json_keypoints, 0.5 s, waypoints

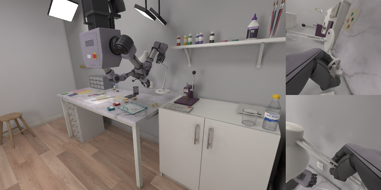R 634 -31 1185, -3 55 -84, 94 31 17, 0, tips 13 39 122, 21 55 126, 5 49 123, -11 54 122, -32 65 109. L 651 147 888, 57 4 -82, -7 100 0, 31, tips 15 -23 124, 22 -69 125, 5 -69 126, -12 -63 122, -32 -64 110. Base. Camera -588 -971 1270, 69 66 -28, 68 -73 -5
{"right": {"points": [637.2, -96.9, 1285.0, 624.4, -34.5, 1182.9, 643.1, -28.3, 1186.3], "thumb": [12.7, 39.0, 122.1], "index": [21.1, 54.9, 125.6], "middle": [5.0, 48.6, 122.6], "ring": [-11.4, 53.9, 122.1], "little": [-31.9, 65.5, 109.2]}, "left": {"points": [582.9, 142.8, 986.9, 649.0, 173.0, 888.1, 652.6, 121.9, 888.1], "thumb": [15.2, -22.5, 124.3], "index": [22.4, -68.8, 125.5], "middle": [5.0, -68.6, 125.6], "ring": [-12.2, -62.8, 121.6], "little": [-31.5, -63.6, 109.6]}, "base": [0.0, 0.0, 0.000]}

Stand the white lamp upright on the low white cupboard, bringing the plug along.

{"right": {"points": [638.5, -97.3, 1291.3, 625.9, -35.8, 1188.5, 644.6, -29.6, 1191.9], "thumb": [19.3, 71.4, 105.4], "index": [19.2, 31.6, 114.8], "middle": [5.0, 44.5, 120.4], "ring": [-11.3, 47.8, 119.5], "little": [-31.7, 63.5, 108.9]}, "left": {"points": [584.5, 142.6, 987.9, 651.3, 165.4, 889.2, 653.8, 129.2, 889.2], "thumb": [16.3, -37.6, 121.3], "index": [21.4, -60.0, 123.3], "middle": [5.0, -62.8, 123.5], "ring": [-12.7, -63.5, 121.6], "little": [-31.7, -64.2, 109.6]}, "base": [-14.8, -20.3, -0.010]}
